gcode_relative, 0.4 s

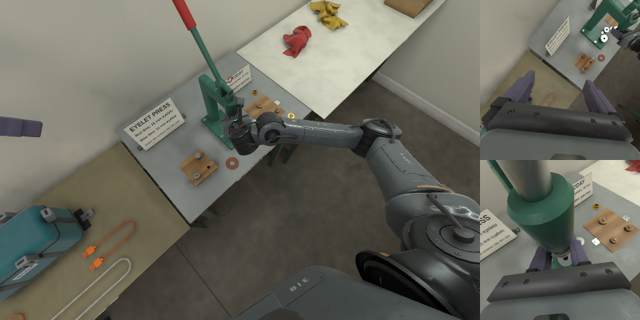R 576 -197 161, 78 -20 -59, -25 -97 0, 35. L 569 248 469, 29 -31 -91, -72 -69 1, 94. Base. Camera 208 -27 749, 32 -18 -93, -48 -88 0

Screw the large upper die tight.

T1 G91 G1 X-0.8 Y1.7 Z-0.4 A-0.1 B0.2 C40.7 S0.4
